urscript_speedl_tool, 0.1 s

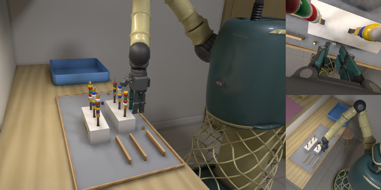R -1 422 889, 0 100 1, -40 -1 92, 29. Camera 499, 2 38 93, 100 -6 0

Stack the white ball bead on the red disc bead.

speedl(in_tool([0.001, -0.003, 0.027, 0.00, 0.00, 0.00]), a=5)
rq_move(188)
